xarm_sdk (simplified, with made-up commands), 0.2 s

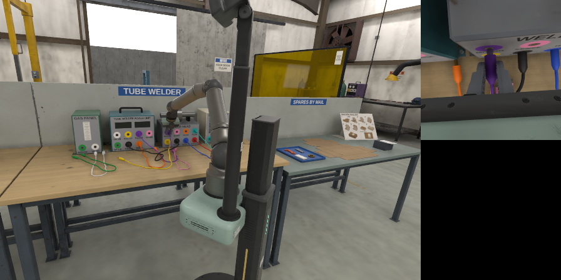R 634 -350 122, 40 -29 -87, -60 -80 0, 16. Base. Camera -348 832 530, 46 -84 -28, -87 -49 5
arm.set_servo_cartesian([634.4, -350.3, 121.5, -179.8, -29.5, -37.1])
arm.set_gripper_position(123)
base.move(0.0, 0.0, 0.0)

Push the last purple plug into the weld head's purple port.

arm.set_servo_cartesian([641.0, -355.6, 120.5, -180.0, -30.0, -37.0])
arm.set_gripper_position(0)
